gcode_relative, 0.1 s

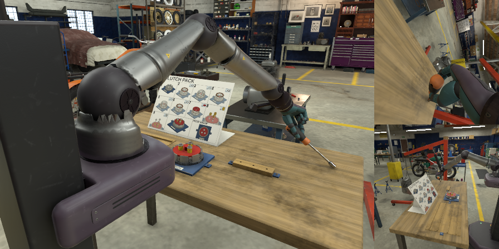R 782 -168 107, 4 -50 -87, 100 8 0, 25, tips 16 25 125, 23 66 126, 6 64 124, -10 43 56, -22 42 51. Base. Camera -222 -419 489, 73 59 -34, 63 -78 0

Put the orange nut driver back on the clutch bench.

G91 G1 X-0.2 Y5.5 Z-13.0 A0.0 B0.0 C0.0 S9.9
